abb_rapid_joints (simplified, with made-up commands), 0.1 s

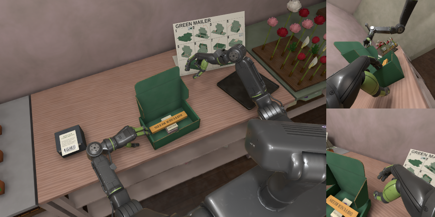R joints 53 25 -13 83 57 -78 23, 629 -173 1053, 7 59 -80, 98 10 16, 38, tips 15 21 124, 24 74 125, 6 75 125, -10 40 66, -21 39 59. L joints 36 22 -6 64 99 -92 -81, 520 160 885, 6 -64 -76, -6 76 -65, 65, tips 15 -7 125, 24 -87 125, 7 -87 125, -10 -40 66, -22 -39 59. Torso joints 407. Base. Camera -9 271 1806, 55 -24 -80, -47 -88 -6
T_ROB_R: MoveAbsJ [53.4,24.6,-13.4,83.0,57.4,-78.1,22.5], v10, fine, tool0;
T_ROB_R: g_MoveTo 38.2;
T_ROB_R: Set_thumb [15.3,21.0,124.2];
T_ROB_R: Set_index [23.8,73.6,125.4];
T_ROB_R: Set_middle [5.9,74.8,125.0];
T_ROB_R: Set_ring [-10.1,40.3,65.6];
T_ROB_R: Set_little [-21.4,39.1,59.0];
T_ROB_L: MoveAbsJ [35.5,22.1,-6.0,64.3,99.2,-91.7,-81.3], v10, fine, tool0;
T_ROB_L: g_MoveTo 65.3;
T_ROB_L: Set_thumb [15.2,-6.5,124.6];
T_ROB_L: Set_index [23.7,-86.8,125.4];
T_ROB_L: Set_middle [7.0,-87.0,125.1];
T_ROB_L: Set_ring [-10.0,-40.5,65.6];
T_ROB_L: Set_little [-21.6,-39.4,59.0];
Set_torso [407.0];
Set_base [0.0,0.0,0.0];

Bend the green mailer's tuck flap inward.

T_ROB_R: MoveAbsJ [58.8,24.6,-16.8,83.8,54.6,-79.9,20.5], v300, fine, tool0;
T_ROB_R: g_MoveTo 32.1;
T_ROB_R: Set_thumb [15.3,23.9,124.2];
T_ROB_R: Set_index [23.8,69.9,125.4];
T_ROB_R: Set_middle [5.9,70.5,125.0];
T_ROB_R: Set_ring [-10.7,40.4,66.0];
T_ROB_R: Set_little [-21.5,38.6,59.3];
T_ROB_L: MoveAbsJ [35.3,22.2,-7.0,63.9,97.4,-91.3,-81.0], v100, fine, tool0;
T_ROB_L: g_MoveTo 50.4;
T_ROB_L: Set_thumb [15.3,-6.6,124.6];
T_ROB_L: Set_index [23.9,-86.5,125.6];
T_ROB_L: Set_middle [5.2,-62.6,121.1];
T_ROB_L: Set_ring [-10.0,-39.8,65.2];
T_ROB_L: Set_little [-21.4,-39.4,58.8];
Set_base [-0.1,0.0,0.0];
